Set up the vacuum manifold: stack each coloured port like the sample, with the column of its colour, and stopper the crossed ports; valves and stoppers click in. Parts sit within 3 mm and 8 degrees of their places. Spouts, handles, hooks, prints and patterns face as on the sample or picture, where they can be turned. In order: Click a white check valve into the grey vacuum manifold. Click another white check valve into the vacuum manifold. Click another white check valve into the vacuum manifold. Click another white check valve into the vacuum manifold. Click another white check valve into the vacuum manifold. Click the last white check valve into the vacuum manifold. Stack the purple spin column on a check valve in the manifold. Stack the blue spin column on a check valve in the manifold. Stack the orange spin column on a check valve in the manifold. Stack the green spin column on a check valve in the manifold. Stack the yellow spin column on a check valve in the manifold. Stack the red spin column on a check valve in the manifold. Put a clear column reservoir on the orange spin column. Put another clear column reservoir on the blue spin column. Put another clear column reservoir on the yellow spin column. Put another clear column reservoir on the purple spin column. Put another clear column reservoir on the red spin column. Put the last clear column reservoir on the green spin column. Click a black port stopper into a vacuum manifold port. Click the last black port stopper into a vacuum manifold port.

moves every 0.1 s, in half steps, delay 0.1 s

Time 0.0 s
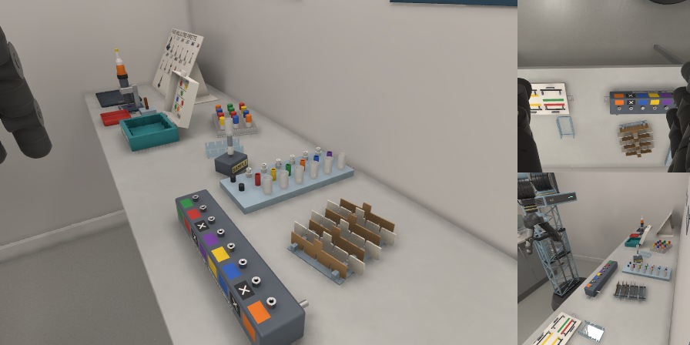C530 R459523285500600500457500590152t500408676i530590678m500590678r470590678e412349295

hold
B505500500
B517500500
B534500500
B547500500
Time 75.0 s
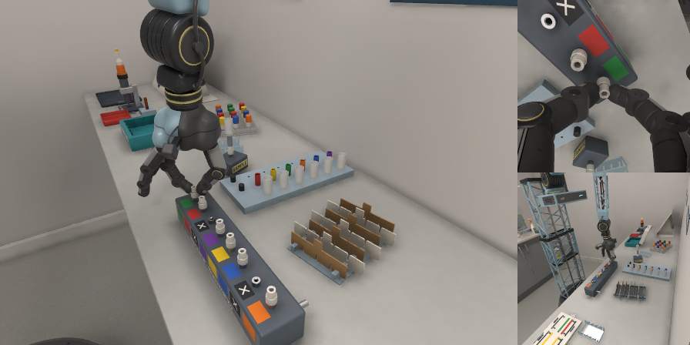C530 R467586390495599512402493518005t500485675i530595676m500513677r470606672e476402376

R496526499t500518492m500471486
R498522500
R498504500
R500490500
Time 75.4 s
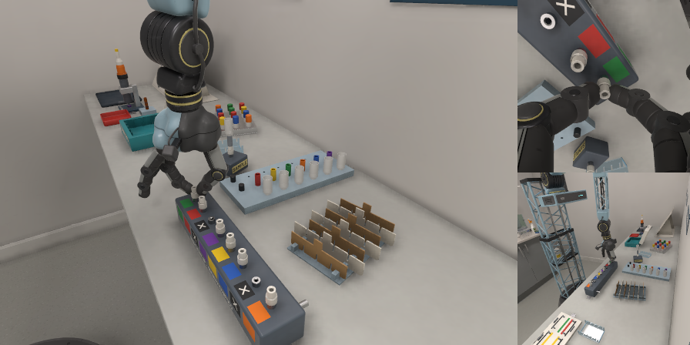C530 R467587390496599512402494518004t500485674i530595676m500513676r470606672e476403377

R500490500
R500490500
hold
hold
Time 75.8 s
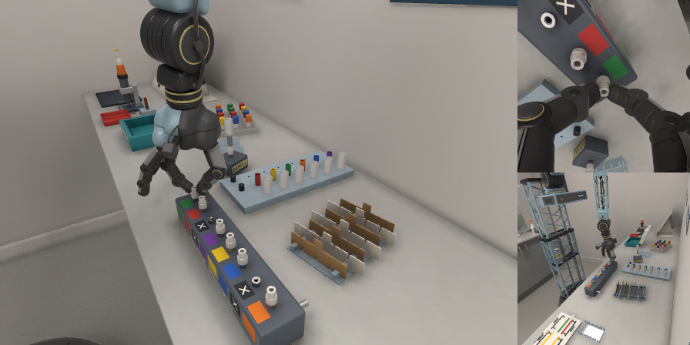C530 R467586390495599512402493518004t500485675i530595676m500513677r470606672e475402376

R500494498t500514494m500478490
R500496498t500505498m500492497r500501500
Rt500499500m500500499
Rm500500499
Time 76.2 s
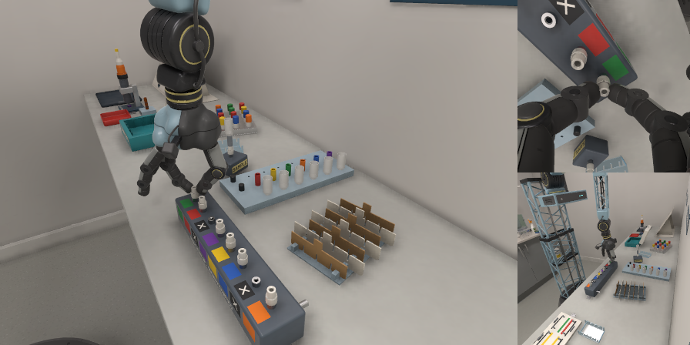C530 R467586390495599512402493518006t500484675i530595676m500514678r470606672e475402376

Rt500499499m500500499r500500501
R500496500t500499500
R500482500t500497500m500502500
R501468502t500494500i500510495m500505500r500506496
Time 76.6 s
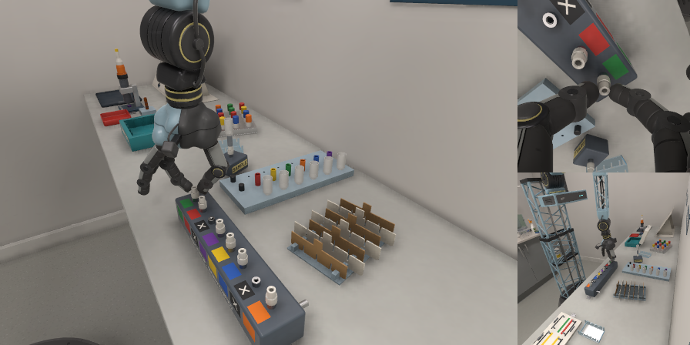C530 R467585390495599512402493518010t500483675i530595676m500516678r470606671e475401376

R512462509i500519489m500506500r500508494
R528464519t500496500i500520488m500504500r500514489
R551470535t500498501i500519487r500510492
R571474546500502500500i500513491r500509493
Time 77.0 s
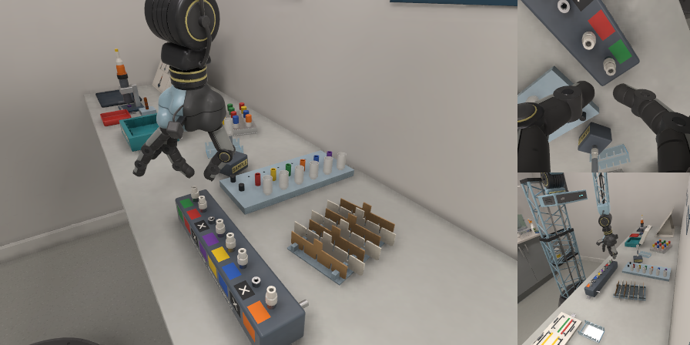C530 R471577392496599512402493518020t500477675i530613666m500521678r470613667e474394374

R585478558i500508494r500505496
R594482562i500504497r500505496
R597488565502502499500i500501499r500505496
R597494565i500503498e510526494
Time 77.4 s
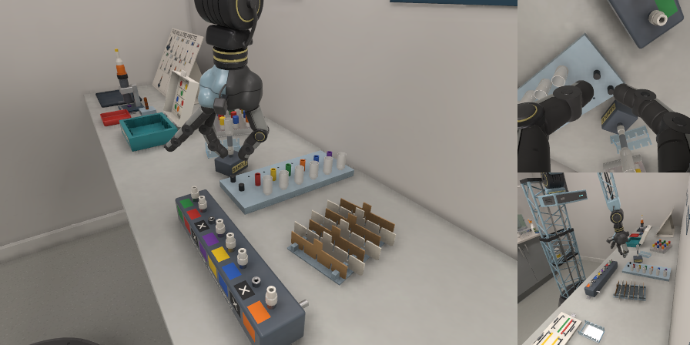C530 R489573404496599512402493519021t500477676i530623659m500521678r470618663e474393368

R597498567502502499500i500502498r500505496e511536507
R598500569501502496500r500504496e513544507
R597506565501504496500e513550507
R598508563r500504496e514560512
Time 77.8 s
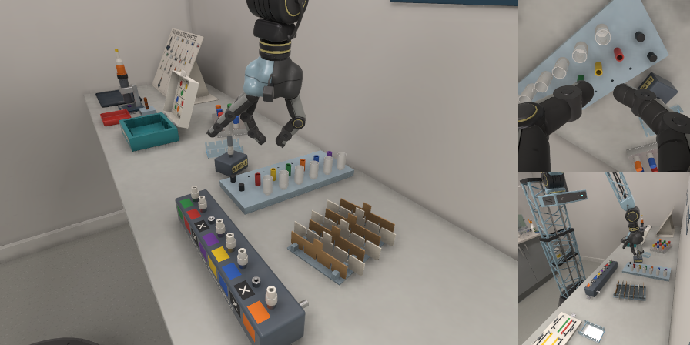C530 R509572418497599513402494520021t500477676i530625657m500521678r470621660e477400367

R597512565503502497500e511564521
R597518567503502497500
R595526567
R592530562
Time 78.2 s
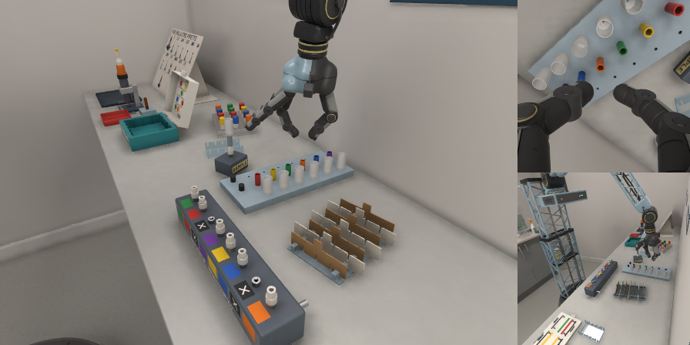C530 R529575432497599514403494522021t500477676i530625657m500521678r470621660e479414371

R579534555501502496500
R563538544r500505496
R542536531
R523530516r500503497
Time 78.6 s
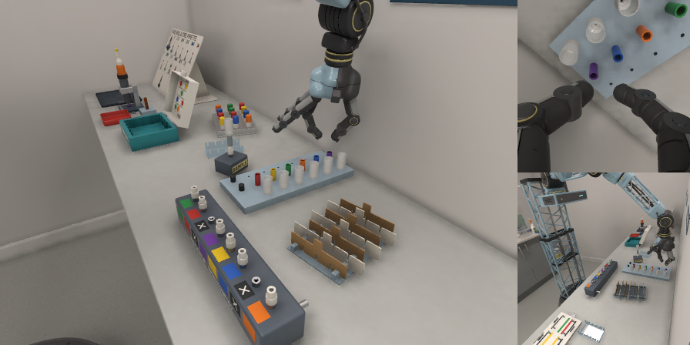C530 R545582442498599514403495523021t500477676i530625657m500521678r470623658e480434378

R509516506
R502506500
hold
hold
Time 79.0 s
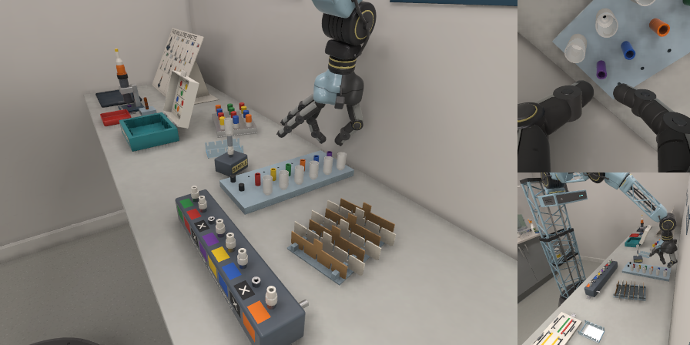C530 R547585444499599514403496523021t500477676i530625657m500521678r470625657e479441380

R500516498
R500530498
R500540500
R502536500
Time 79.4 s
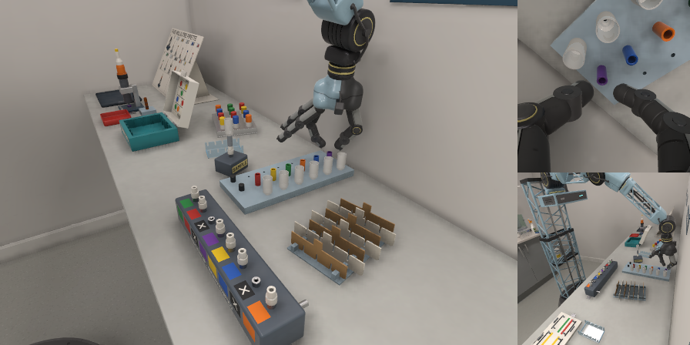C530 R547589443499599514403496523021t500477676i530625657m500521678r470625656e479444380

R500530500
R500522500
R500510500
hold
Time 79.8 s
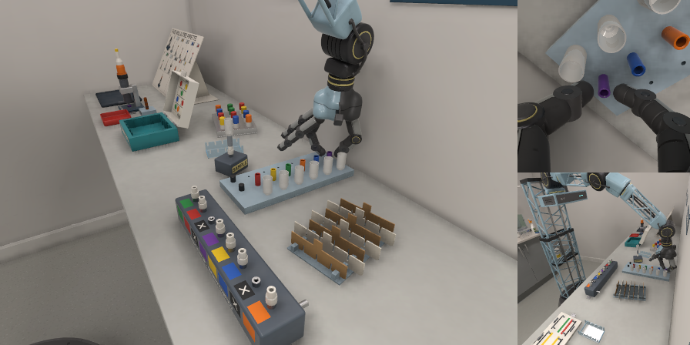C530 R547595443499599514403496523021t500477676i530625657m500521678r470625656e478450381

hold
R500500500
Rt500502500m500499500
R500502500t500505500m500496500
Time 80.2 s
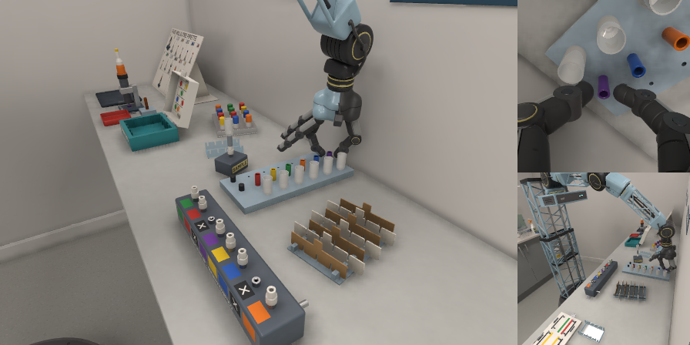C530 R547595443499599514403496523021t500477676i530625657m500521678r470625656e478451381

R500502500t500505500
Rt500505500m500496500
R500502502t500504500m500495500
Rt500505498i500499501m500493498r500498502
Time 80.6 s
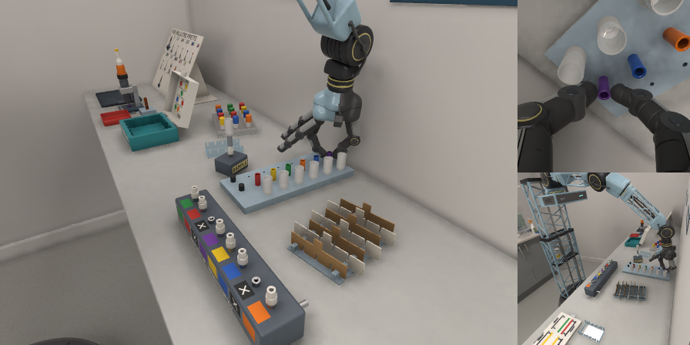C530 R547595443499599514403496523012t500482676i530625657m500517678r470625656e478451381

R500498500t500511495i500494505m500483493r500493506
R500484500t500517492i500493506m500475488
R499468498i500493506m500475488r500492506
R494454492t500517493i500492506m500474488r500492506
